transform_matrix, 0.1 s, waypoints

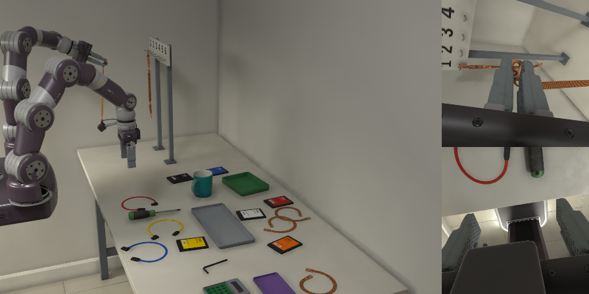R 412 -27 221, 0 0 -100, 0 -100 0, 94. L 429 464 494, 88 6 -46, -45 -14 -88, 12. Base. Camera 39 -1783 923, 37 86 -34, 92 -39 1
right matrix: 1.000 0.000 -0.002 0.412 0.000 -1.000 -0.002 -0.027 -0.002 0.002 -1.000 0.221; gripper: 0.094
left matrix: 0.122 -0.453 0.883 0.429 -0.988 -0.141 0.064 0.464 0.096 -0.880 -0.465 0.494; gripper: 0.012
base: 0.000 0.000 0.000

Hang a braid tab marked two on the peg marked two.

right matrix: 1.000 0.000 -0.001 0.412 0.000 -1.000 -0.001 -0.026 -0.001 0.001 -1.000 0.222
left matrix: 0.189 -0.360 0.914 0.463 -0.924 -0.381 0.041 0.493 0.333 -0.852 -0.404 0.494; gripper: 0.000
